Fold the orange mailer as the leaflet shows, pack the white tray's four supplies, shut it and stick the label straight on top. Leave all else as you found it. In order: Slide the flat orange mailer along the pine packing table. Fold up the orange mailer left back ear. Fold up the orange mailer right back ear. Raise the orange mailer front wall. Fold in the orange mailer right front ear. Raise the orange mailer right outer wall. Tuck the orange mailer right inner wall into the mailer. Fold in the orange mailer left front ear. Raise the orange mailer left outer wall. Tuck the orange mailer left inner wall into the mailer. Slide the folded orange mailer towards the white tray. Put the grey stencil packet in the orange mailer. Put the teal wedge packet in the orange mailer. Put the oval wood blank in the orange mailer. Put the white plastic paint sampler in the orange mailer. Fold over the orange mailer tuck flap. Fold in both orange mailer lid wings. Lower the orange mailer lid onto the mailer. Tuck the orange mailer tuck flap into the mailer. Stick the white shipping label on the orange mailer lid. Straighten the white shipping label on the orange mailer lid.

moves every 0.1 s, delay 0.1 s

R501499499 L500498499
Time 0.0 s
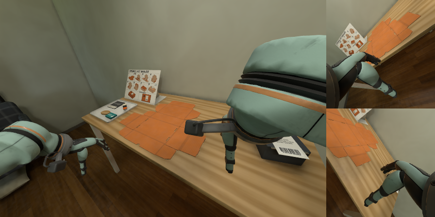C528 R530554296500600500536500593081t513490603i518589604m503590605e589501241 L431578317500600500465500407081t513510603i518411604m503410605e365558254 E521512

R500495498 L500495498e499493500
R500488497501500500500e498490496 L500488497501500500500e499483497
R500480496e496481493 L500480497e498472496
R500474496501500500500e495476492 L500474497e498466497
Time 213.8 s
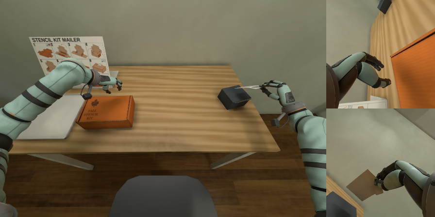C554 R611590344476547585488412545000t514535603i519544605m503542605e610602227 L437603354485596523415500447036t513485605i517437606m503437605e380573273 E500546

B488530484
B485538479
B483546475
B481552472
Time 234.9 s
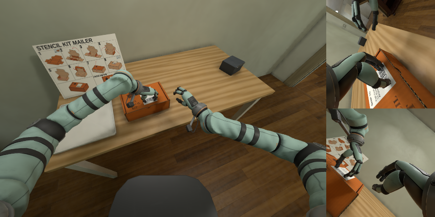C554 R516600341454559567467419549018t513524604i518554605m503555605e610589269 L482615348495598518407502463036t513485604i518437605m503436605e406584289 E500546

hold
L496479498500498501500
L490460496500496501500
L475463489499495500500
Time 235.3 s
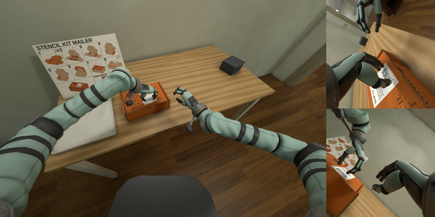C554 R516600341454559567467419549018t513524604i518554605m503555605e610588269 L480607347494598518408501460036t513485604i518436606m503436605e403580290 E500546

L460476482499495500500
L452485479499496500500
L449490479499496500500
L449492479499495500500e464489465
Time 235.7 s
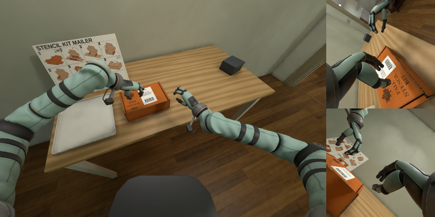C554 R516600341454559567467419549018t513524604i518554605m503555605e610588269 L461600340493598517411502454036t513485604i518436606m503436605e386573279 E500546

L450493479498495501500e467487463
L450493479498495501500
L454492480499496501500
L472495487499498501500
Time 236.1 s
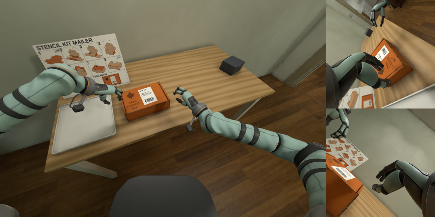C554 R516600341454559567467419549018t513524604i518554605m503555605e610588269 L439597331491598516415501448036t513485604i518436606m503436605e373565262 E500546

hold
L499499500
hold
hold
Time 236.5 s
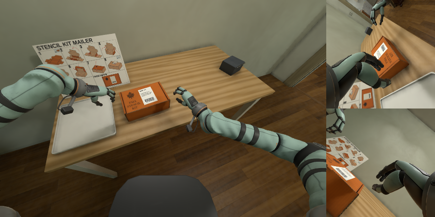C554 R516601341455559567467419549018t513524604i518554605m503555605e610589269 L437597330491598515415500447036t513485604i518436606m503436605e371564260 E500546

hold
hold
hold
L499499499
hold
